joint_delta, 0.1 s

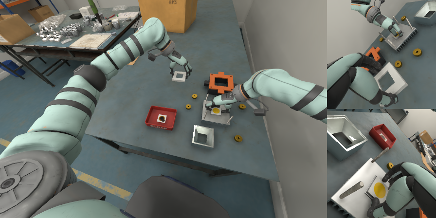R joints 84 50 -67 93 123 -67 -24, 531 -46 27, 0 0 -100, -8 100 0, 25, tips 13 13 91, 14 64 91, 5 37 53. L joints 85 52 -50 71 133 -91 -25, 630 153 110, 0 0 -100, -9 100 0, 55, tips 12 -6 104, 18 -74 105, 3 -74 105. Torso joints 131. Base. Camera 216 32 463, 49 29 -83, 36 -92 -11

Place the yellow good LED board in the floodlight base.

R522511506511520483520507t499496500i499506500m500499505 L499499497526488514519485t501487499i500508500m499505500 B500500500
